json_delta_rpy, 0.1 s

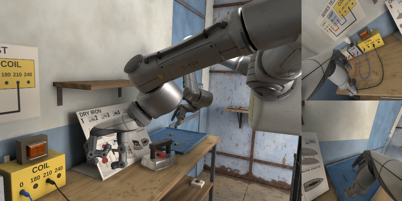R 505 -173 168, 49 10 -86, 47 -87 17, 49, tips 11 5 134, 16 93 134, 6 47 80, -11 43 71. L 455 551 210, 13 11 -99, -94 -29 -16, 19, tips 16 -26 122, 17 -75 123, 6 -47 80, -11 -43 71. Base. Camera 138 998 448, 40 -91 -13, -91 -40 3

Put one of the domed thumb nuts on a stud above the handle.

{"right": {"position": {"x": 0.7, "y": -9.2, "z": -10.0}, "rotation": {"roll": 0.4, "pitch": 3.0, "yaw": -2.4}, "grip": 0.35, "thumb": {"thumb_x": 0.6, "thumb_y": 2.8, "thumb_z": -3.4}, "index": {"index_x": 0.0, "index_y": -4.3, "index_z": -4.0}}}
